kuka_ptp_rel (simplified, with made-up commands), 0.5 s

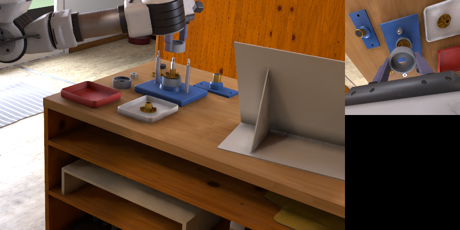R joints 31 102 -82 92 102 -97 -54, 755 147 155, 0 0 -100, -90 -44 0, 58. Torso joints 578. Base. Camera -37 -1320 608, 44 81 -38, 89 -45 7

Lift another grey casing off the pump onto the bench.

PTP_REL {A1 -18.09, A2 -0.08, A3 -4.04, A4 -25.61, A5 -2.68, A6 -0.94, A7 -8.05}
GRIP(46.2)
SET_torso({t1 -0.8})
